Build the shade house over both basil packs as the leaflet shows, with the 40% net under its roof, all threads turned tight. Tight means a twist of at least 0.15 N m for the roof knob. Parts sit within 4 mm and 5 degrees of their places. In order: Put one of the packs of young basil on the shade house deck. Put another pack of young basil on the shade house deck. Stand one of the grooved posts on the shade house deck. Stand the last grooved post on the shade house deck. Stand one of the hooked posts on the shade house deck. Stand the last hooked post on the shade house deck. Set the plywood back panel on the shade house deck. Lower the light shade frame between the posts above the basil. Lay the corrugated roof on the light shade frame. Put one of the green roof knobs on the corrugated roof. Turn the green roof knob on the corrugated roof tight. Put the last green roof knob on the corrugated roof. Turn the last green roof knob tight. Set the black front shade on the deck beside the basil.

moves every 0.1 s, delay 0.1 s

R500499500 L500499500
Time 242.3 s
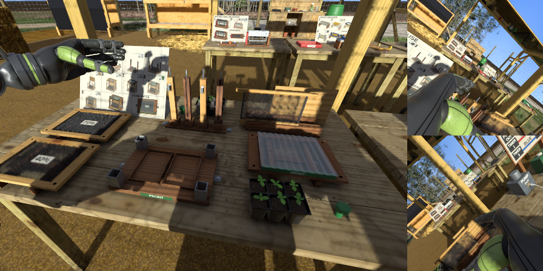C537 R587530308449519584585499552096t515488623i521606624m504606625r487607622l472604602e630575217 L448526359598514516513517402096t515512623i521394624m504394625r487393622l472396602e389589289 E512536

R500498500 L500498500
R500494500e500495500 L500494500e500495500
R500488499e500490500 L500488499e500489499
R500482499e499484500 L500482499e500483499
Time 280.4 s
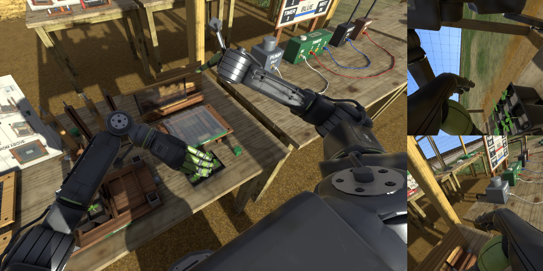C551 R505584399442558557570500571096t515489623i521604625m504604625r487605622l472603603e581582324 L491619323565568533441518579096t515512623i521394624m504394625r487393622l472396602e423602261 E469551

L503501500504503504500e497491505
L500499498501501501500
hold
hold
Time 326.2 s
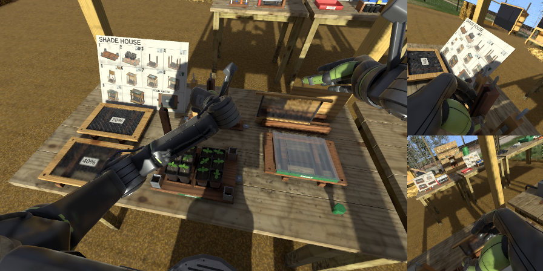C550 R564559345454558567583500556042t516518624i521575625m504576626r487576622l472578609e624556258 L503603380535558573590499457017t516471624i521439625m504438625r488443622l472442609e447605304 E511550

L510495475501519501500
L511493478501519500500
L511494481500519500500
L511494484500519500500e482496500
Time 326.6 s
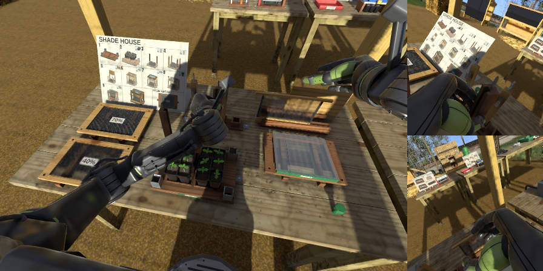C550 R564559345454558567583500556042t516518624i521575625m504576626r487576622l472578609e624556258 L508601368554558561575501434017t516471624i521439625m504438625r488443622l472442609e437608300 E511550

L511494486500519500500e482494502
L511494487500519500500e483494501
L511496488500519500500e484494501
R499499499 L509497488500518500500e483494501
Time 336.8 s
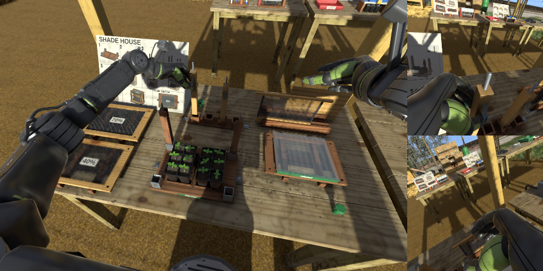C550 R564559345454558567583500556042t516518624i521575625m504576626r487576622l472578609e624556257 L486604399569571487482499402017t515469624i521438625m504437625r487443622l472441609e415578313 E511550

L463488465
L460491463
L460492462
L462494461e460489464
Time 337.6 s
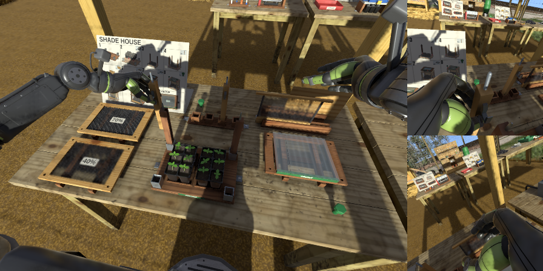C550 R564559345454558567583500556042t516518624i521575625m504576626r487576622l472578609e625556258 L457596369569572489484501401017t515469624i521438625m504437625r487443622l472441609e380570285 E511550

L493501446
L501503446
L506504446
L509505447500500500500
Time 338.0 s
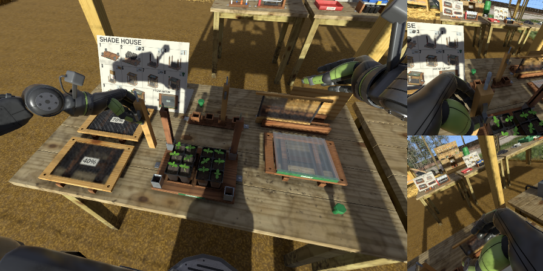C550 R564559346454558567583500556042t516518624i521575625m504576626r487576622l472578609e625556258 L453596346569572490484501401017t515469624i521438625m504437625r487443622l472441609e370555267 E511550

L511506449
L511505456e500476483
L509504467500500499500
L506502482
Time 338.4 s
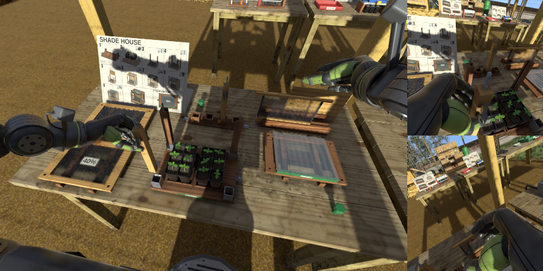C550 R564559346454558567583500556042t516518624i521575625m504576626r487576622l472578609e625556258 L457599325569572490484502401017t515469624i521438625m504437625r487443622l472441609e368540257 E511550

L503500494499500500500
hold
L501499499
hold
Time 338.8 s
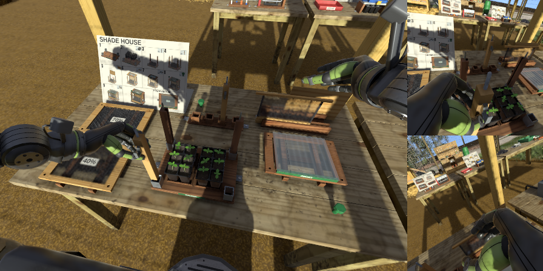C550 R564559346454558567583500556042t516518624i521575625m504576626r487576622l472578609e625556258 L458600321569571490484501401017t515469624i521438625m504437625r487443622l472441609e368539255 E511550

L501500498
L501505499
L502510499501501501500
L502511500
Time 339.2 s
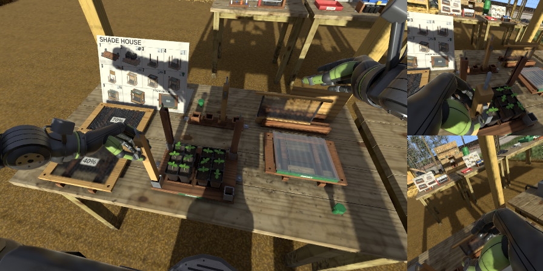C550 R564559346454558567583500556042t516518624i521575625m504576626r487576622l472578609e625556258 L459601321569571490484501401017t515469624i521438625m504437625r487443622l472441609e368540256 E511550

L501511499
L500514499
L500517499
L501516499
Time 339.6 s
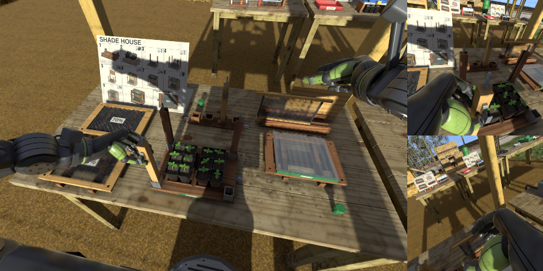C550 R564559346454558567583500556042t516518624i521575625m504576626r487576622l472578609e625556258 L459607321569572490483502401017t515469624i521438625m504437625r487443622l472441609e368544257 E511550

L500512499
L500506499
hold
hold
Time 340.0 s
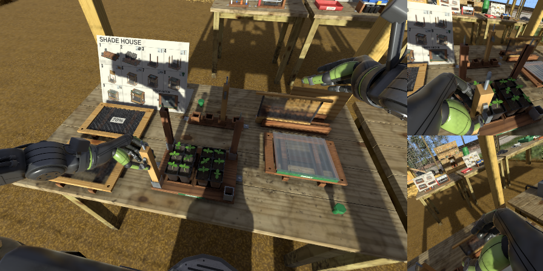C550 R564559346454558567583500556042t516518624i521575625m504576626r487576622l472578609e625556258 L459612321569572490483502401017t515469624i521438625m504437625r487443622l472441609e368547259 E511550

Lt501489497i500507498m500504498
Lt500496499i500502499m500501499
Lt500501500i500499500m500499500r500499500l500499500
Lt500503500i500497500m500497500r500496500l500496500
Lt500505500i500495500m500495500r500494500l500494500
Lt500512500i500488500m500489500r500482500l500484500
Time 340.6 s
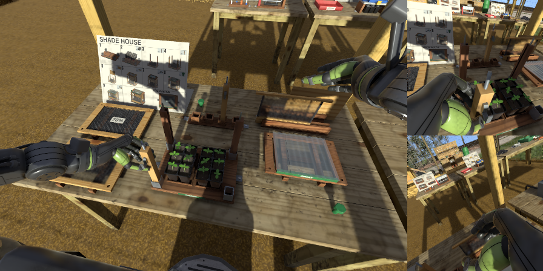C550 R564559346454558567583500556042t516518624i521575625m504576626r487576622l472578609e625556258 L459613321569572490483502401022t515472624i521435626m503435625r487441622l472439609e368547259 E511550

Lt500509500i500490500
Li500494500r500490500l501490500
Li500499500r500497500l500496500
hold
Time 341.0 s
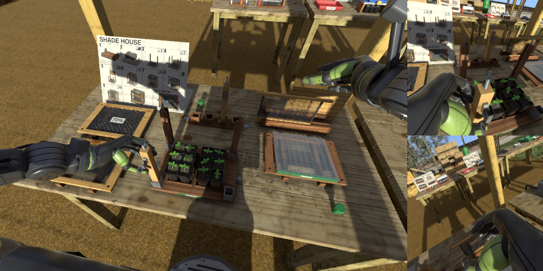C550 R564559346454558567583500556042t516518624i521575625m504576626r487576622l472578609e625556258 L459613321569572490483502401042t515482624i521424626m503424625r487425622l473423610e368547259 E511550

R499499501 L499498499
R490501510500496498500 L493492500
R482503519499491497500 L488486500
R482506521499490497500e492500515 L487486501e503473496
R487507518500492497500 L490488502e502483495
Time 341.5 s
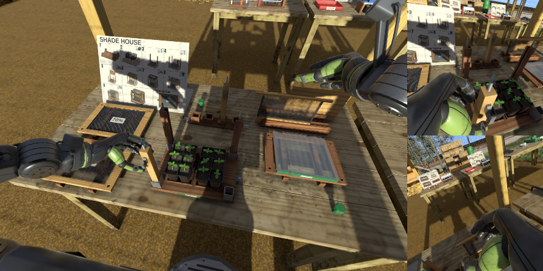C550 R560560350451560564579498561042t516518624i521575625m504576626r487576622l472578609e623557263 L456610321569572490483502401042t515482624i521425626m503424625r487424622l472422610e368542258 E511550

R490506516500492498500 L491489501e500493491
R490506515499492498500 L492488499e498501486
R486507522499489497500 L491484503e498502486
R480508531498485497500 L490477508499501500500
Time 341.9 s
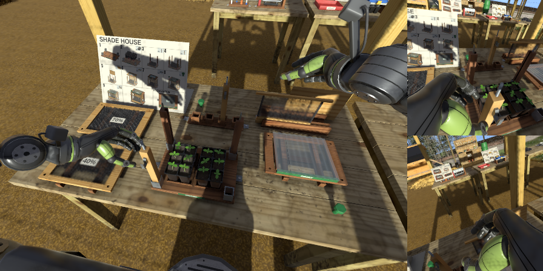C550 R555564358446562557570496571042t516518624i521575625m504576626r487576622l472578609e620557267 L451605322568572490483502401042t515482624i521425626m503424625r487424622l472422610e368538254 E511550

R476510538498482497500 L495471514
R474513541498482497500 L504468521499500501500
R475520539498483498500 L516469521499500501500
R476528536497484498500 L524469517
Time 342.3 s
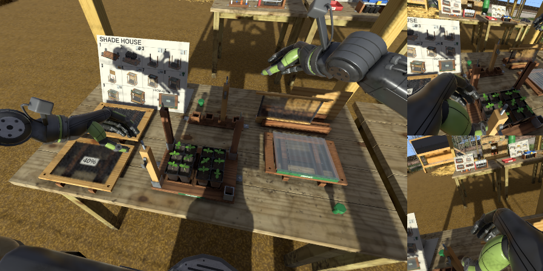C550 R544569374437567540550496586042t516518624i521575625m504576626r487576622l472578609e612558278 L450594328568573488483500402042t515482624i521425626m503424625r487424622l472422610e368538253 E511550

R479537530498486498500t499500500 L530471511
R482541525499488499500 L533474507
R485546521498490499500e473518515 L535476504501500499500
R487549518498492499500e472518514 L537478502
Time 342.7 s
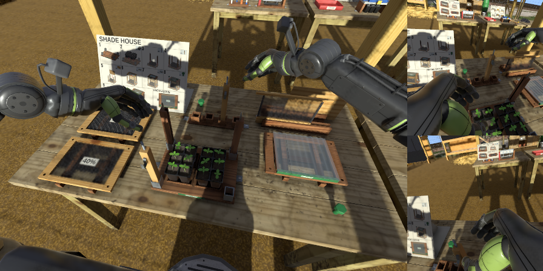C550 R534584387432570522530499595042t515518624i521575625m504576626r487576622l472578609e600563287 L462582334568573488483500402042t515482624i521425626m503424625r487424622l472422610e369550263 E511550

R491544514499494499500e474519511 L533483501501500500500
R494537510500496500500e478517508 L527487500501500500500
R496523505500498500500e484512505 L517492499501500500500
R499509501500499500500e491506503
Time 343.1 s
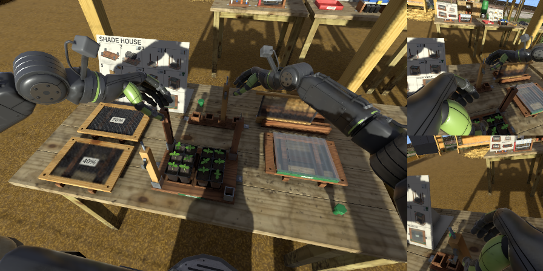C550 R530603393431571514520501598042t515518624i521575625m504576626r487576622l472578609e589571292 L475575335568572489483501401042t515482624i521425626m503424625r487424622l472422610e376566279 E511550

hold
hold
R500498498 L501499499
hold
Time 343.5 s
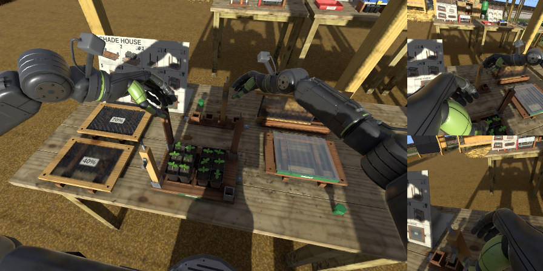C550 R529606394430571513519501598042t515518624i521575625m504576626r487576622l472578609e587572293 L476574335568572489483502401042t515482624i521425626m503424625r487424622l472422610e377567281 E511550

R500500499
R496505499
R491510499
R488512500
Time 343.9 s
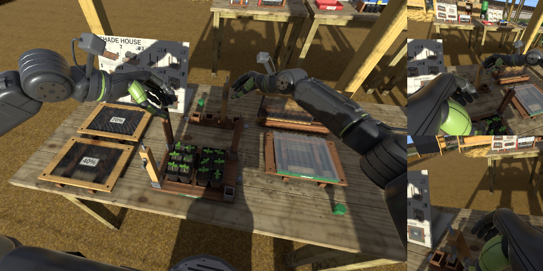C550 R528607394431571513519501598042t515518624i521575625m504576626r487576622l472578609e586572293 L476574336568572489483501401042t515482624i521425626m503424625r487424622l472422610e377567281 E511550

R488512501
R488511500
R491509500
R495504499
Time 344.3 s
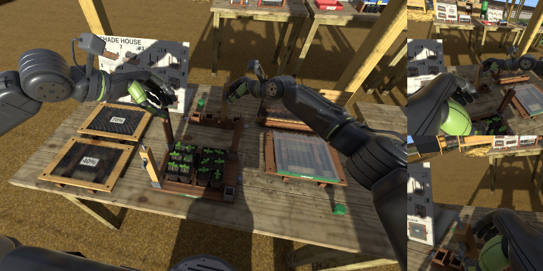C550 R523613395431571513519501598042t515518624i521575625m504576626r487576622l472578609e582575294 L476574336568572489483501401042t515482624i521425626m503424625r487424622l472422610e377567281 E511550

hold
hold
R501499499
hold
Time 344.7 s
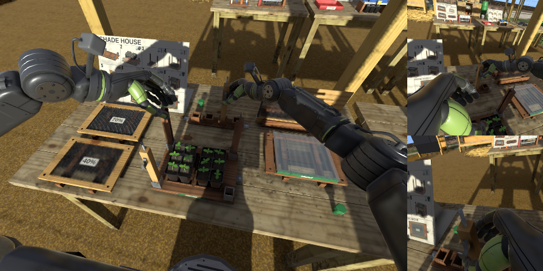C550 R521614395430571513519501598042t515518624i521575625m504576626r487576622l472578609e580576294 L476574335568572489483501401042t515482624i521425626m503424625r487424622l472422610e377567281 E511550

Rt500507500i500494500m500492499r500492500l500492500
Rt500512500i500489500m500488499r500488500l500487500
Rt500511500i500489500m500488500r500487500l500487500
Rt500510500i500489500m500489500r500489500l500490500
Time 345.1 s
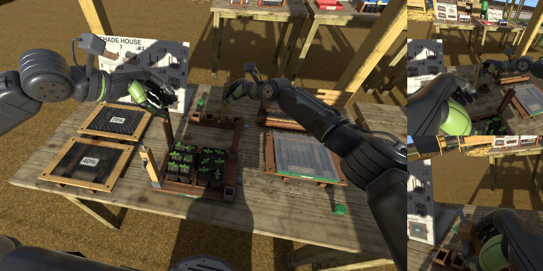C550 R521614395431571513519501598025t515526624i521567625m504567625r487566622l472568609e580576294 L476574336569572489483501401042t515482624i521425626m503424625r487424622l472422610e377567281 E511550

Rt500508500i500496500m500496500r500494500
Rt500500499i499500500m500500499
R501499498t501507498i499498499m500499499
Rt501512496i499494498m500496498
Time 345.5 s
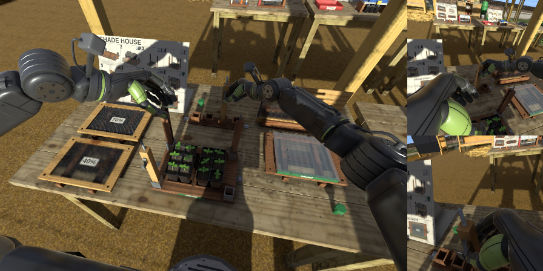C550 R521614396430571513519501598020t515529625i521563626m504563625r487559622l472560609e580576295 L476574336568572489483501401042t515482624i521425626m503424625r487424622l472422610e377567281 E511550

Rt502515495i500493497m500495498
Rt501514496i500493498
R501496498t501514496i500491498m501494498r500498500l500498500
R501487498
R501477499
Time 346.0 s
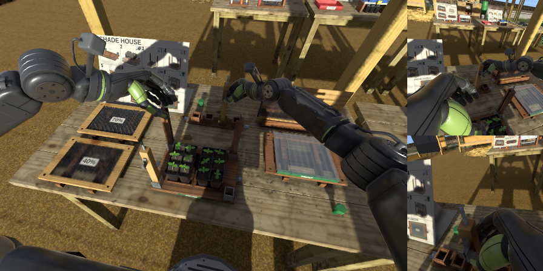C550 R522614395431571513519501598017t515531624i521563625m504563625r487558622l472560609e580576294 L476574336568572489483501401042t515482624i521425626m503424625r487424622l472422610e377567281 E511550

R501473499
R501477498
R500485498
hold
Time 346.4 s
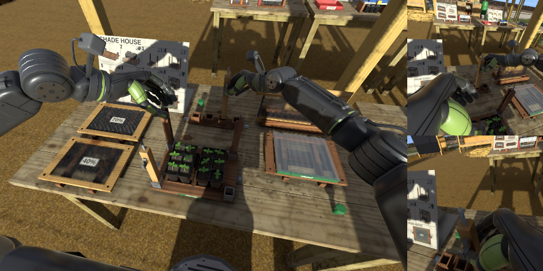C550 R522605395431571513519501598017t515531624i521563626m504563625r487557622l472558609e582572295 L476574335569572489483501401042t515482624i521425626m503424625r487424622l472422610e377567281 E511550

hold
hold
hold
R502499498
R503499497
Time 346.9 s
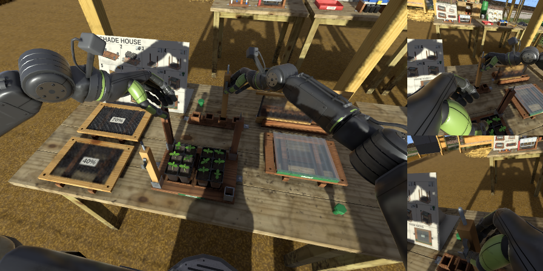C550 R521604395430571513519501598017t515531624i521563626m504563625r487557622l472558609e582571295 L476574335568572489483501401042t515482624i521425626m503424625r487424622l472422610e377567281 E511550

hold
R501498498
hold
hold
R501492498e500493503
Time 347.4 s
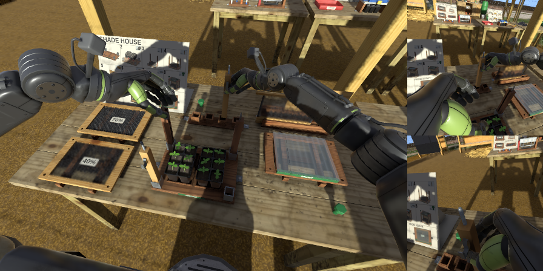C550 R522604395430571513519501598017t515531624i521563626m504563625r487557622l472558609e583571295 L476574335568572489483501401042t515482624i521425626m503424625r487424622l472422610e377567281 E511550

R501482498
R501475499
R501476499
R501483498
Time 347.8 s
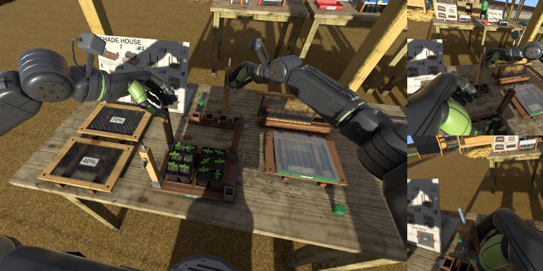C550 R522596395430571513519501598017t515531624i521563626m504563625r487557622l472558609e584567295 L476574335568572489483501401042t515482624i521425626m503424625r487424622l472422610e377567281 E511550

R501492498
hold
hold
hold
B497496500
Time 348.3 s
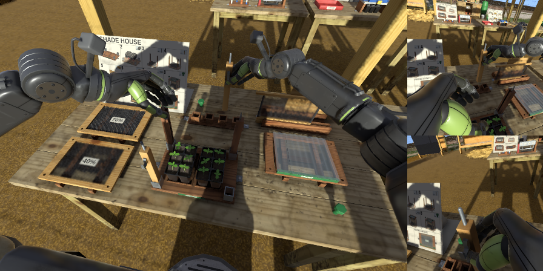C550 R522594395430571513519501598017t515531624i521563626m504563625r487557622l472558609e584565295 L476574336568572489483501401042t515482624i521425626m503424625r487424622l472422610e377567281 E511550

B489486500
B480473500
B473463500
B469459500
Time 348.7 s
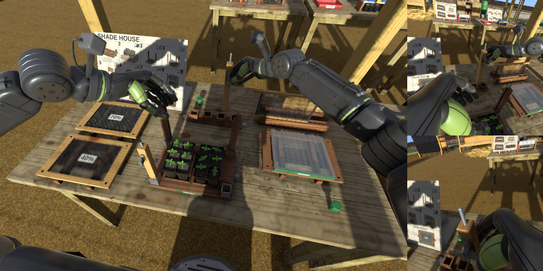C551 R523594394431571513519501598017t515531624i521563626m504563625r487557622l472558609e588565293 L477574334569572489483501401042t515482624i521425626m503424625r487424622l472422610e379567278 E511550

B469459500
L498500501 B474466500
B483477500
B493490500
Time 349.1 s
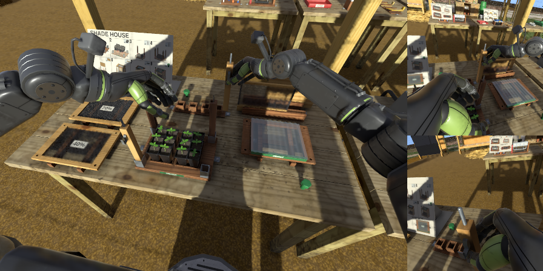C550 R522593396430570514519500598017t515531624i521563626m504563625r487557622l472558609e582566297 L476573336568573490483502401042t515482624i521425626m503424625r487424622l472422610e375567283 E511550

hold
hold
hold
hold
